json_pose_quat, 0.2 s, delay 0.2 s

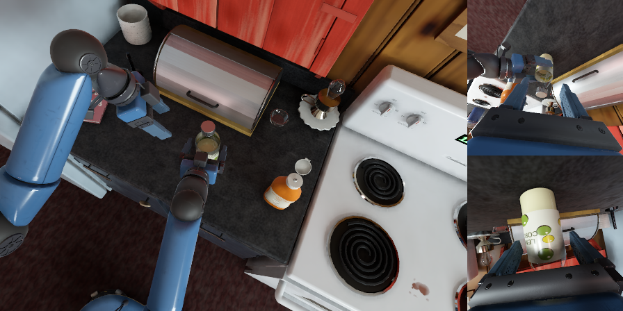R 817 -3 98, 87 25 -42, -27 96 0, 94. L 761 86 250, 25 -34 -91, 81 59 0, 62. Camera 531 -156 756, 41 10 -90, 44 -89 10
{"right": {"position": [0.817, -0.003, 0.098], "rotation": [0.532, -0.115, 0.835, 0.076], "gripper": 0.094}, "left": {"position": [0.761, 0.086, 0.250], "rotation": [0.192, 0.441, 0.871, -0.098], "gripper": 0.062}}

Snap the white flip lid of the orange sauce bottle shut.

{"right": {"position": [0.763, -0.024, 0.130], "rotation": [0.548, -0.114, 0.825, 0.077]}, "left": {"position": [0.761, 0.086, 0.251]}}
